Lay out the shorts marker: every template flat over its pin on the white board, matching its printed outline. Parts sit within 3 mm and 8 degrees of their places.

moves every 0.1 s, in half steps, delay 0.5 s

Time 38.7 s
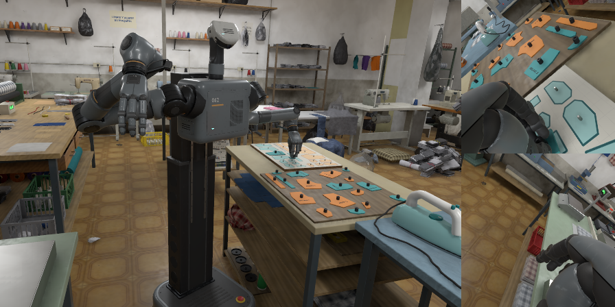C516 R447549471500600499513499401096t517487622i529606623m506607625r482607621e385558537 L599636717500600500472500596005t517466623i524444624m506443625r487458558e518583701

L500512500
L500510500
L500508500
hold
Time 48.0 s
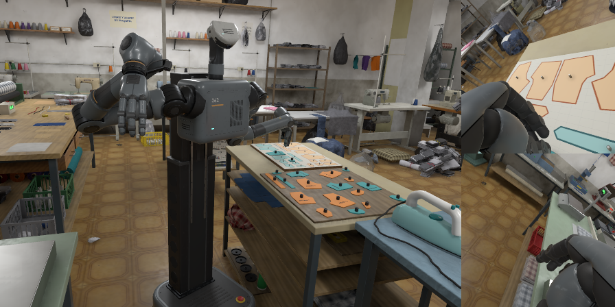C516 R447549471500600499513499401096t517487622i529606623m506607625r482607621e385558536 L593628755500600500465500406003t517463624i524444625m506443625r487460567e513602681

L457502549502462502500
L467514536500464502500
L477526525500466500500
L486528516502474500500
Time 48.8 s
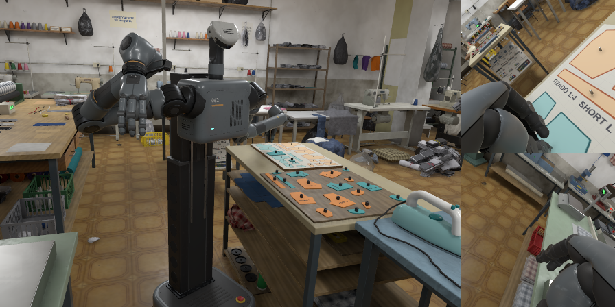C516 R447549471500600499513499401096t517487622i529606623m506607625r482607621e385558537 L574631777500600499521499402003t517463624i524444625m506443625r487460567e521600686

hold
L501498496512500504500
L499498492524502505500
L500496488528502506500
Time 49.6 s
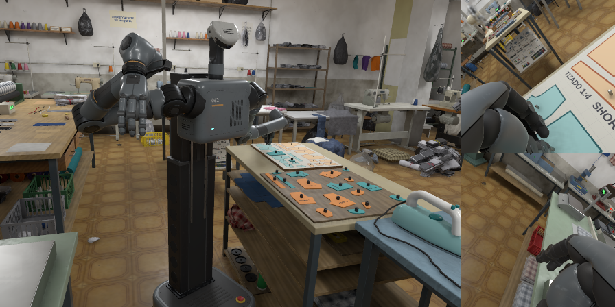C516 R447549471500600499513499401096t517487622i529606623m506607625r482607621e385558536 L573634779498600505531506405003t517463624i524444625m506443625r487460567e520602684

hold
L509488489500508502500t500503500i500497500m500497500e490494503
L521478477499518504500t500508500i501492500m500492500
L535484460497528506500t500512500i501488500m500488500
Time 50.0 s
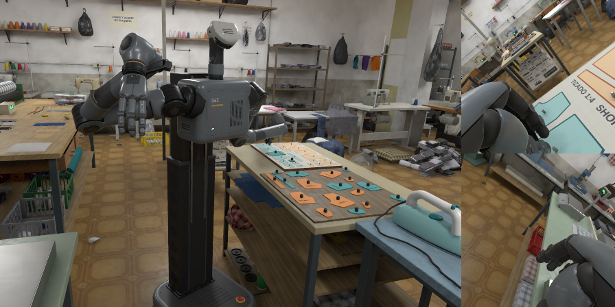C516 R447549470500600499513499401096t517487622i529606623m506607625r482607621e385558536 L573633778495598520529521407003t517463624i524444625m506443625r487460567e518604681

L549494446495534505500
L562500429493536505500
L567500420493536505500t500502500
L570500414493536505500e496506487
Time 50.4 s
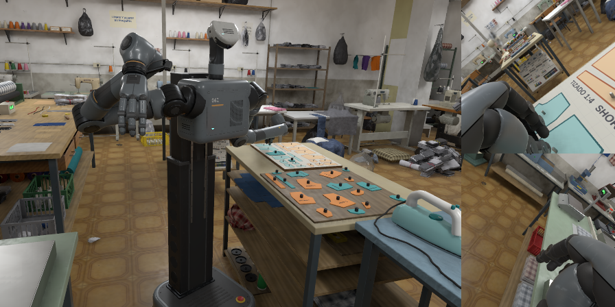C516 R447549471500600499513499401096t517487622i529606623m506607625r482607621e385558537 L574632776495598520525521405006t517464624i524442625m506442625r487460567e516603681

L568500412493536505500e497504492
L564500411493536505500e499506490
L562500411494536503500e503508490
L560500409496536503500e503506492
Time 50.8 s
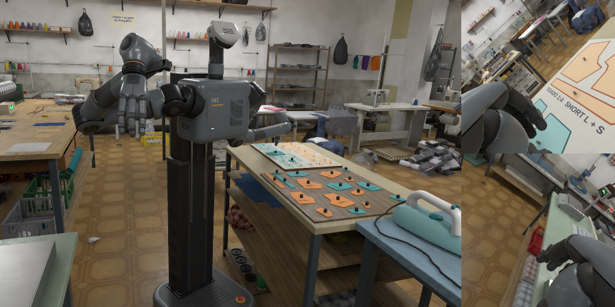C516 R447549471500600499513499401096t517487622i529606623m506607625r482607621e385558537 L585630763496598518500518402027t517475624i525432625m506431625r487460567e514605678

L556500406496536503500
L554498406494536503500
L555500404494536503500
L551500404494536503500
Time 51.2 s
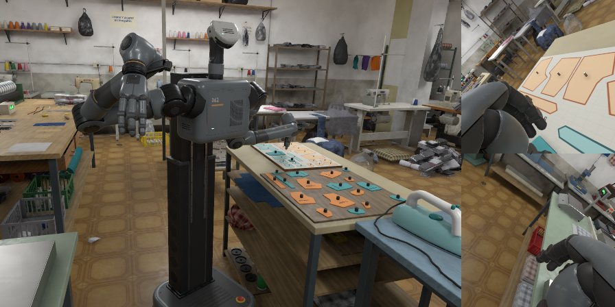C516 R447549471500600499513499401096t517487622i529606623m506607625r482607621e385558537 L600630744496599515473514405028t517475624i525431625m506431625r487460567e514606675

L549500403494536503500e512502500
L547498401494536503500e510492517
L543498401494536501500e506476545
L539500400494536501500e510472550
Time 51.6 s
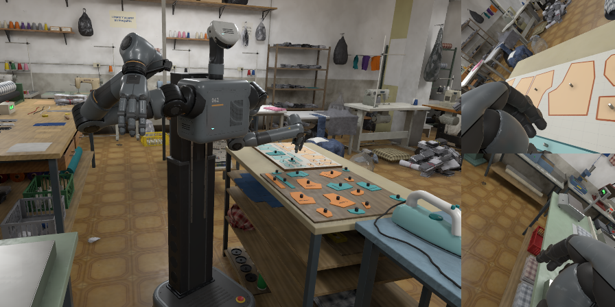C516 R447549471500600499513499401096t517487622i529606623m506607625r482607621e385558537 L612630724497599513448510415028t517475624i525431625m506431625r487460567e516608674

L535500398494536501500e520486529
L536500396494536501500e527500508
L534500395494536501500e532506500
L530500395494536501500e534506498
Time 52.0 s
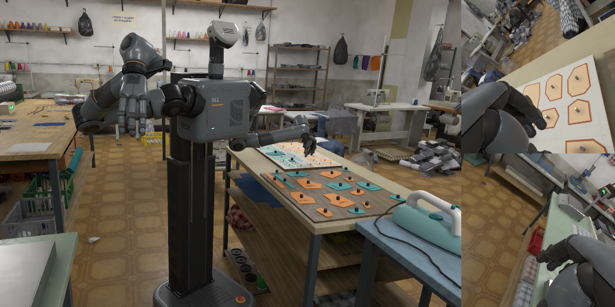C516 R447549470500600499513499401096t517487622i529606623m506607625r482607621e385558537 L623630702498599510427505432028t517475624i525431625m506431625r487460567e518606678

L526500394496536501500
L524498394494536499500
L522498394494536499500
L520500394496536501500
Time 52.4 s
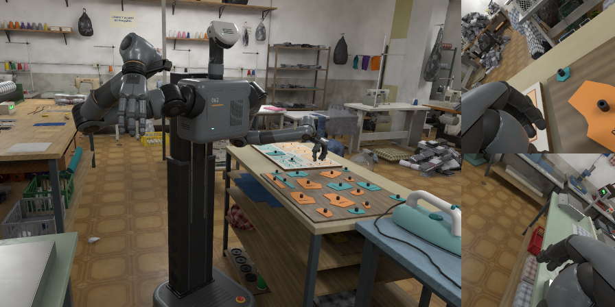C516 R447549471500600499513499401096t517487622i529606623m506607625r482607621e385558537 L630630680499600507411502454028t517475624i525431625m506431625r487460567e524605681

L518500393496536499500
L515506401494536499500
L511512413494538499500
L507522432496538499500e524494505
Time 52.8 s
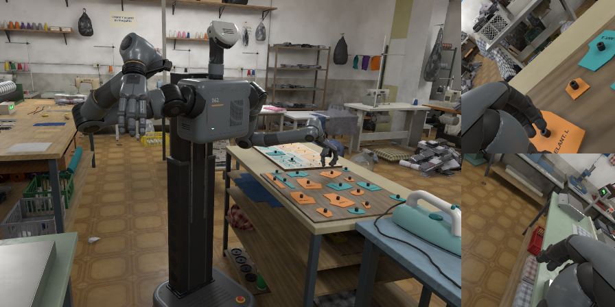C516 R447549471500600499513499401096t517487622i529606623m506607625r482607621e385558537 L636630657499600504402500479028t517475624i526431625m506431625r487460567e532606680

L502528450498534500500
L502528470498524500500
L502522484498514500500
L501512494498506500500
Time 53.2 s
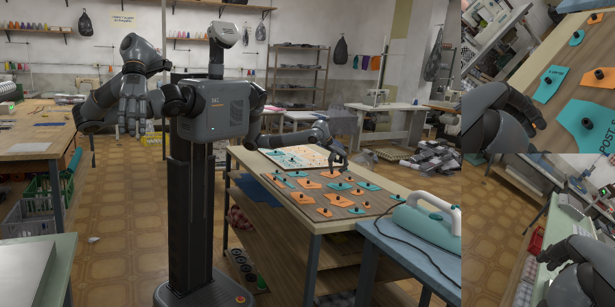C516 R447549470500600499513499401096t517487622i529606623m506607625r482607621e385558537 L640631634500600501400500506028t517475624i526431625m506431625r487460567e540608677

hold
L500500502500500500500
L500500502
L500502502t500496500i500503500m500503500
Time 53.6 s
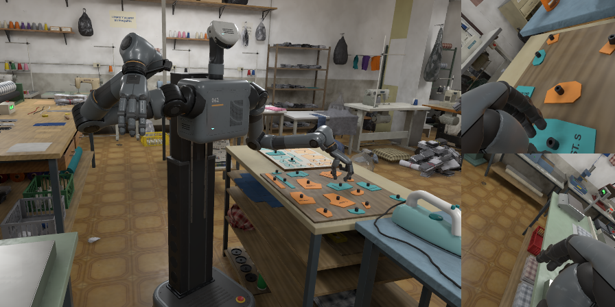C516 R447549471500600499513499401096t517487622i529606623m506607625r482607621e385558537 L640637625500600500404500528028t517475624i526431625m506431625r487460567e543607679

L500510500t500494500i500505500m500505500
L500516500m500505500
L500518500t500495500i500505500m500505500
L500516500t500495500i500505500m500505500
Li500505500m500505500
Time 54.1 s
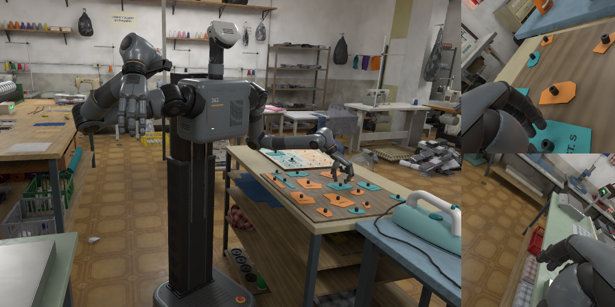C516 R447549471500600499513499401096t517487622i529606623m506607625r482607621e385558537 L640638624500600500405500530028t517475624i525431625m506431625r487460567e542607679

Lt500495500i499505500m500505500
Lt500495500i499505500m500505500
Lt500500499i500502500m500505500
Lm500503500
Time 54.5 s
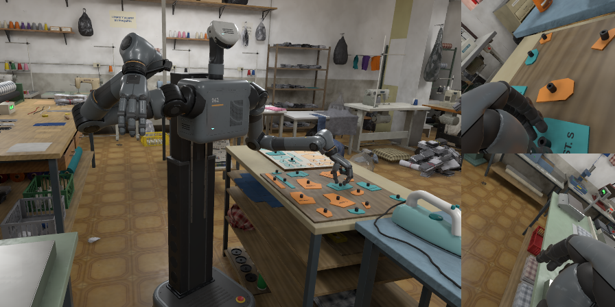C516 R447549471500600499513499401096t517487622i529606623m506607625r482607621e385558537 L641641624500600500405500530015t517469624i525437625m506437625r487460567e542607678

Lt501494499i500504499m500502499
Lt501489497i500505498m500502498r500500497
L500498500
L500488500r500500497
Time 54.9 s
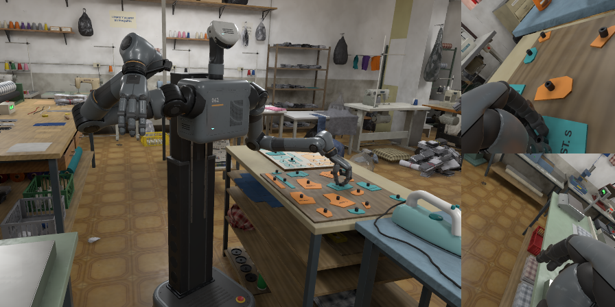C516 R447549471500600499513499401096t517487622i529606623m506607625r482607621e385558537 L641641624500600500405500530007t517465624i525441625m506443625r487460567e542607678

L500476500t501492498i500505499m500503499r500500497
L501464506500496500500t500493498r500500497
L500456514500490500500r500500497
L498456528500478500500
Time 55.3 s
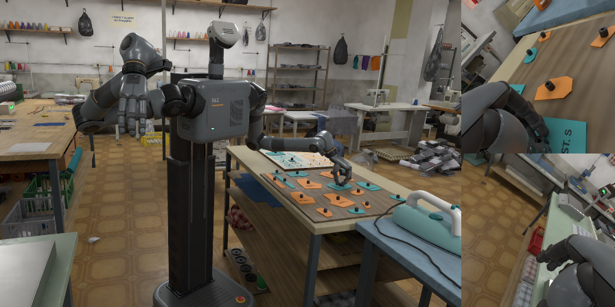C516 R447549471500600499513499401096t517487622i529606623m506607625r482607621e385558537 L641641624500600500405500530005t517464624i524442625m506444625r487460565e541607678

L496464544500468500500m500504498r500500497
L494476564500462500500
L490486577500462500500
L489494583502462502500r500499499
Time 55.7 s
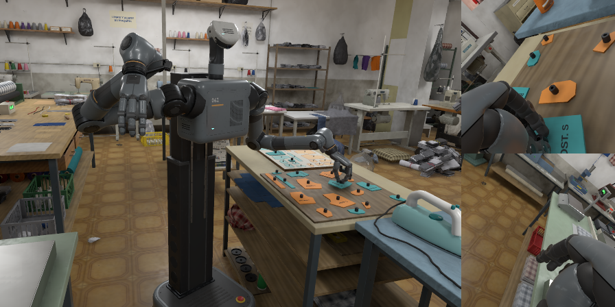C516 R447549471500600499513499401096t517487622i529606623m506607625r482607621e385558537 L641636625500600500404500528004t517463623i524442625m506444625r487460562e543607679

L489498583502462502500
L487500583502462500500i500506498r500499499
L485500583502462500500r500499499
L483502583500462500500r500499499e473498503
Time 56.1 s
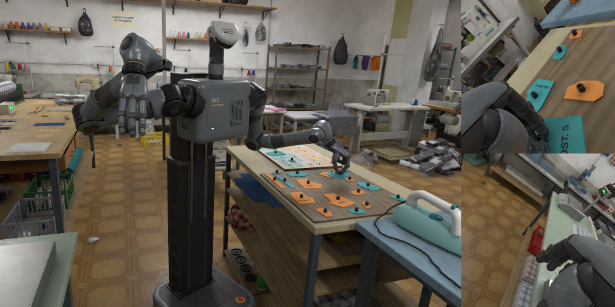C516 R447549470500600499513499401096t517487622i529606623m506607625r482607621e385558537 L640629636500600500400500504003t517463623i524443625m506444625r487460558e538607679

L484502581500462500500i500505498e476496501
L482500580502462500500e480498497
L480500580502462500500e482500496
L477500582502462500500
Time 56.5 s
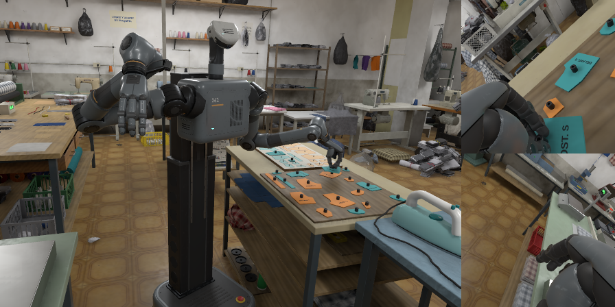C516 R447549471500600499513499401096t517487622i529606623m506607625r482607621e385558537 L637628654500600500403500476003t517463623i524443625m506444624r487459558e531607678

L477500582502462500500
L476500580500462502500
L474500579500462500500
L472500579502462500500
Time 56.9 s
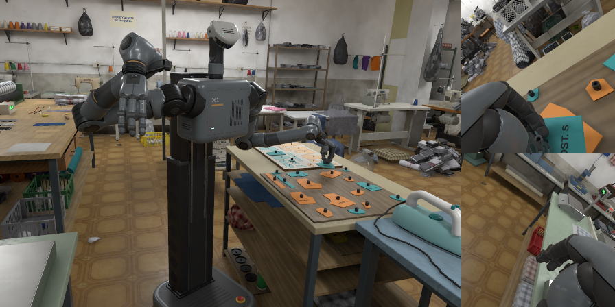C516 R447549471500600499513499401096t517487622i529606623m506607625r482607621e385558537 L633628672500600500414500449003t517463623i524443625m506444624r486458557e526607678

L472500577502462500500e495496507
L470500577500462500500e493488519
L468500579500462500500t500493498e496490516
L466500576502462502500e499496506
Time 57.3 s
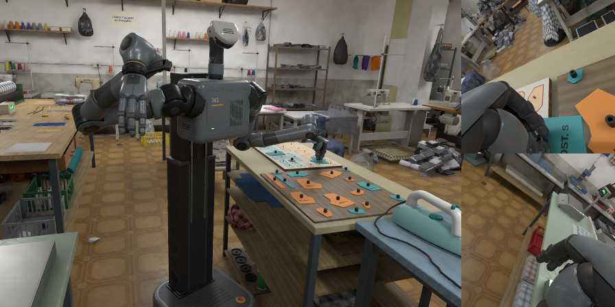C516 R447549471500600499513499401096t517487622i529606623m506607625r482607621e385558537 L628628689500600499432500427003t517463623i524443625m506444624r486458557e524608677

L466500574502462502500e504498502
L464500574502462500500t500492498e503498504
L462500574500462500500t500493498
L460500574500462500500
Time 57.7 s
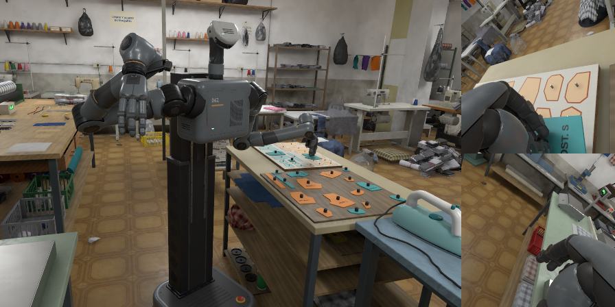C516 R447549470500600499513499401096t517487622i529606623m506607625r482607621e385558537 L621628706500600500455500411003t517463623i524443625m506444624r486458557e523606679

L460500574502462500500
L458500573502462500500
L457498571500464502500
L455500571500464502500e510488517
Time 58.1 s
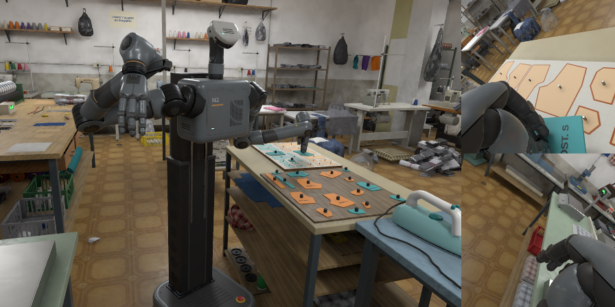C516 R447549471500600499513499401096t517487622i529606623m506607625r482607621e385558537 L613629723500600500482500402003t517463623i524443625m506444624r486458557e523606680

L455500569502462500500e510488517
L453498569502462500500e512488518
L451500568502462500500t500492498
L449500568502462500500t500493498
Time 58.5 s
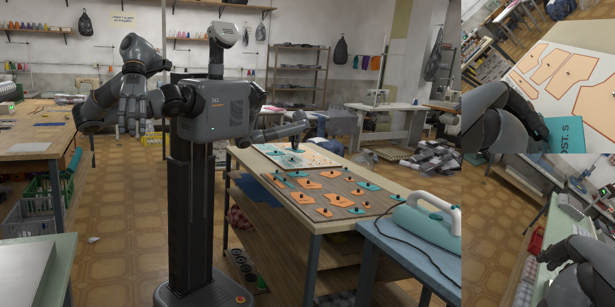C516 R447549471500600499513499401096t517487622i529606623m506607625r482607621e385558537 L604628739500600500511500401003t517463623i524443625m506444624r486458557e526605681

L449500566500462502500t500492498
L449498566500462502500t500491497i500506498m500504498
L447500564502462500500t501490497m500505498
L450500558502462500500
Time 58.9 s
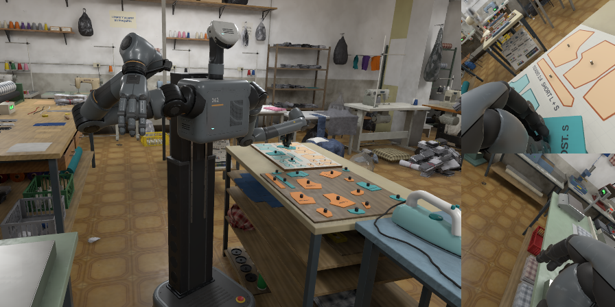C516 R447549471500600499513499401096t517487622i529606623m506607625r482607621e385558537 L594628754500600499538499407003t517463623i524443625m506444624r486458557e529603685

L455502551502462500500
L467512538502462500500
L474524527500464502500
L486528516500474502500
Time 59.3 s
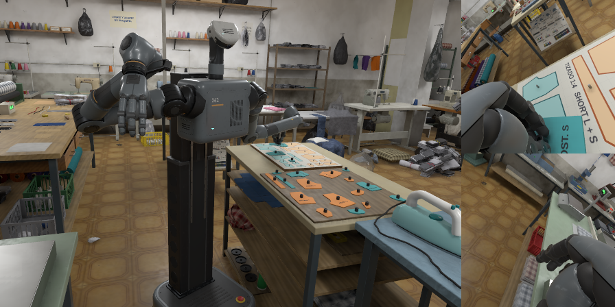C516 R447549471500600499513499401096t517487622i529606623m506607625r482607621e385558537 L583628768500600499563499422003t516463623i524443625m506444624r486458557e533599689

L491522509502484500500t500494498i500505498m500503498
L496512503
hold
Lt500493498m500503499
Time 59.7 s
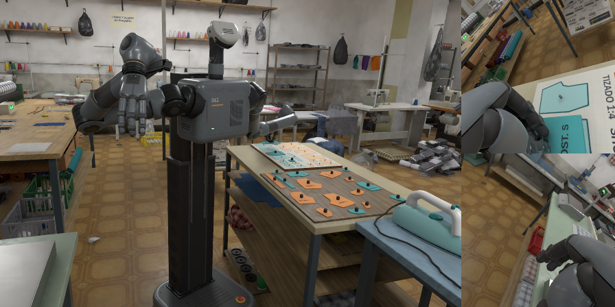C516 R446549471500600499513499401096t517487622i529606623m506607625r482607621e385558537 L574630778500600500582500443003t517463623i524443625m506444624r486458557e540594693

hold
L502500500500502500500
L502500498500512500500
L501500496502522500500e468508496
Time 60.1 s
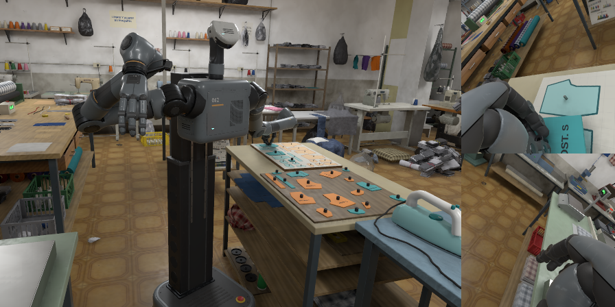C516 R447549471500600499513499401096t517487622i529606623m506607625r482607621e385558537 L573634780500600500588500452004t517464624i524443624m506444624r486458557e542594694

L499500496502526500500
L499500496502526500500
L500506498502518500500
L502510500
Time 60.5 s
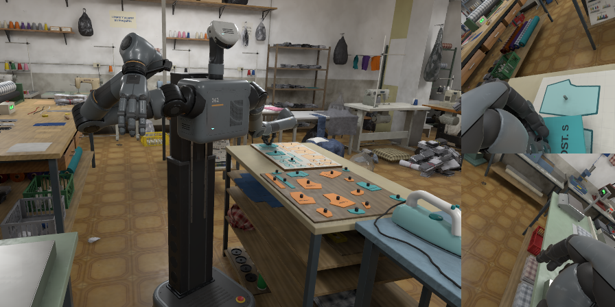C516 R447549471500600499513499401096t517487622i529606623m506607625r482607621e385558537 L573634780500600500587500450004t516464624i524443624m506444624r486458557e540594693

L502512500
L500512500
L498510500
L498510500
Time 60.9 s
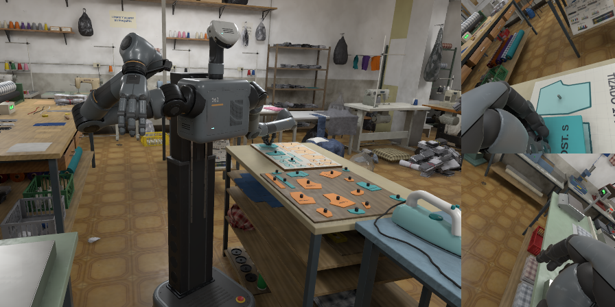C516 R446549471500600499513499401096t517487622i529606623m506607625r482607621e385558537 L573635779500600502576501435004t516464624i524443624m506444624r486458557e534596692

L500510500
L502512500
L502508500
hold
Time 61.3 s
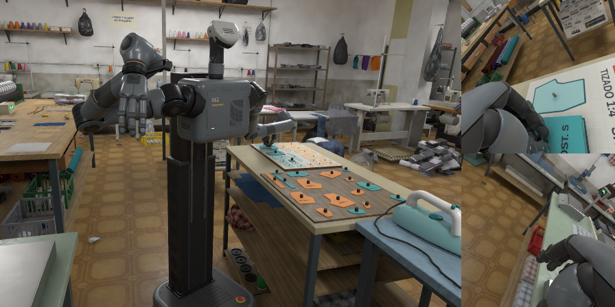C516 R447549471500600499513499401096t517487622i529606623m506607625r482607621e385558537 L573637779499600502575502434004t516464624i524443624m506444624r486458557e534597691

hold
L500504500t500495499i500503499m500502499
Lt500499500i500501500m500501500
Lt500501500i500499500m500499500
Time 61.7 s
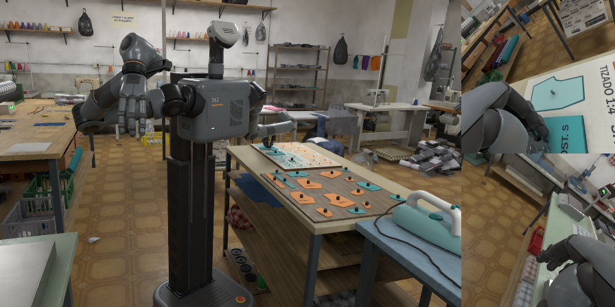C516 R447549471500600499513499401096t517487622i529606623m506607625r482607621e385558537 L573639779500600502575502434003t516464623i524443624m506444624r486458557e534597691

L500504500t500501500i500498500m500498500
Lt500502500i500498500m500497500
L500502500t500503500i500497500m500497500
L500494500t500508500i501493500m500492500r500501502
L500482498t500513500i501489500m500489500r500501505
L505466493500504500500t500509500i501492500m500491500r500502506
L512458481500512500500t500504500i500496500m500496500r500501506
L525464461500522500500r500501505
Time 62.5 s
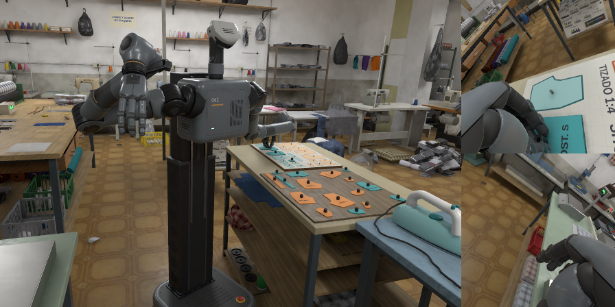C516 R447549470500600499513499401096t517487622i529606623m506607625r482607621e385558537 L573640779500600502575502434008t516465624i525440625m506441624r486458557e534597691

L540476443500528500500
L552488424498532500500r500500502
L560498411498532502500r500500501e482524471
L561500403498532502500
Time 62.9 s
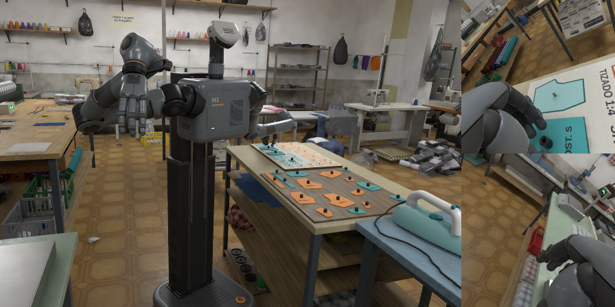C516 R447549471500600499513499401096t517487622i529606623m506607625r482607621e385558537 L574634777500600502573502431028t516476624i526431625m506431624r487460563e533597691

L561500403500532500500
L559500403498532500500
L557500401498532500500
L553500400498532500500e493514477
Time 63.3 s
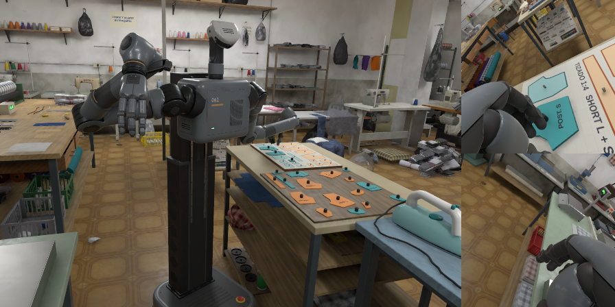C516 R447549471500600499513499401096t517487622i529606623m506607625r482607621e385558537 L585630762500600502556502417028t516475624i526431625m506431624r487460566e528602685

L551500400498532500500e494510481
L549502399498532502500e499510480
L550500398498532500500e503512480
L546500397498532500500e505512480
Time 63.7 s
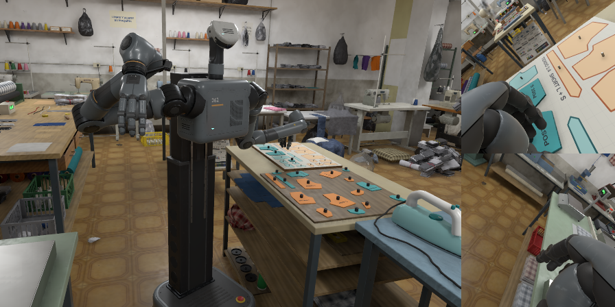C516 R447549471500600499513499401096t517487622i529606623m506607625r482607621e385558537 L597630740500600502534502406028t516475624i526431625m506431624r487460566e527607678

L544500395498532500500e506510483
L542500394500532500500
L540500394500532500500
L538500394498532500500
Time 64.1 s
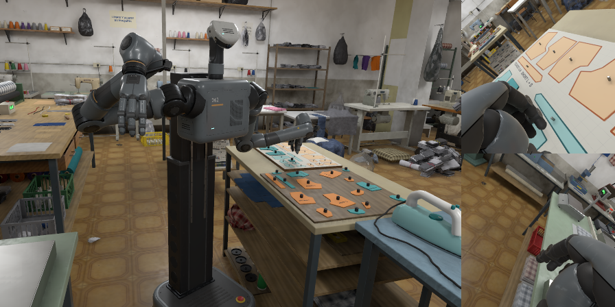C516 R447549471500600499513499401096t517487622i529606623m506607625r482607621e385558537 L608630718500600502511502401028t516475624i526431625m506431624r487460566e526609674

L538500394498532500500e518506488
L534500393498532500500e521506491
L532500391498532500500e524508487
L530500391498532502500e527508481
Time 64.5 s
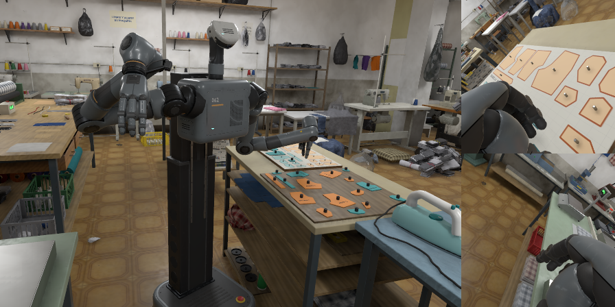C516 R447549471500600499513499401096t517487622i529606623m506607625r482607621e385558537 L617630695500600502487502401028t516475624i526431625m506431624r487460566e528612670

L528500391498534502500e529506482
L524500390498532500500e529506482
L523500388498532500500
L521500388500532500500
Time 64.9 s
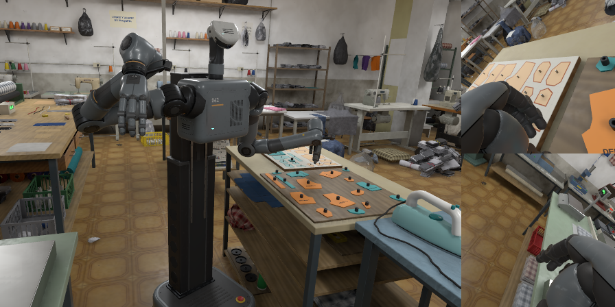C516 R447549471500600499513499401096t517487622i529606623m506607625r482607621e385558537 L625630672500600501463501407028t516475624i526431625m506431624r487460566e532613667

L518500389500532500500
L516500389498532500500
L515500387498532500500e536502472
L513500387498534500500e538500473
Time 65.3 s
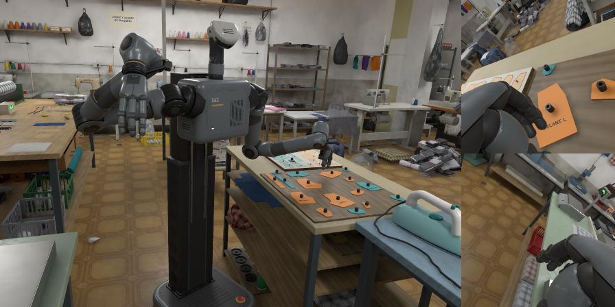C516 R447549471500600499513499401096t517487622i529606623m506607625r482607621e385558537 L630630648500600501442501419028t516475624i526431625m506431624r487460566e539615662

L510498388498534500500e537500466
L508500388498532500500e535500460
L507500386498532500500e536498458
L502500387498532500500e534496456
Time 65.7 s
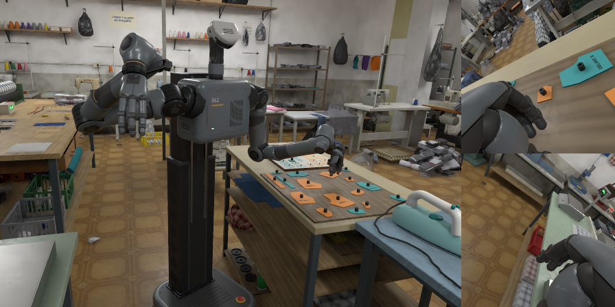C516 R447549471500600499513499401096t517487622i529606623m506607625r482607621e385558537 L634630624500600501424501435028t516475624i526431625m506431624r487460566e547616656

L500498387498532500500e532494454
L500498387498532500500e530492452
L498500389498532500500e528490451
L495506397498532500500e523490459
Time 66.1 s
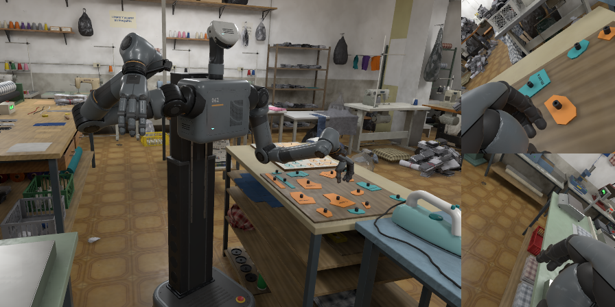C516 R447549471500600499513499401096t517487622i529606623m506607625r482607621e385558537 L636630599500600501411501455028t516475624i526431625m506431624r487460566e555616648

L496512409498532500500
L495522429498532500500
L496528451498532500500
L498528471498524500500
